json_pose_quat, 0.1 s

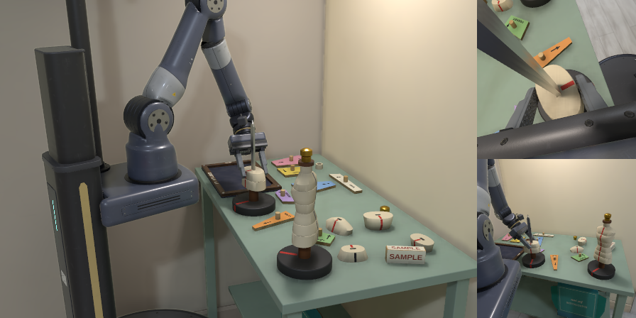R 330 -124 115, -19 -63 -75, -95 30 0, 58. Base. Camera -508 -1314 638, 52 79 -31, 83 -56 -2
{"arm": {"position": [0.330, -0.124, 0.115], "rotation": [0.282, 0.555, -0.754, 0.208], "gripper": 0.058}, "base": [0.000, 0.000, 0.000]}

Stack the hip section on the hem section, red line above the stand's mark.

{"arm": {"position": [0.329, -0.123, 0.111], "rotation": [0.280, 0.556, -0.755, 0.205], "gripper": 0.054}}
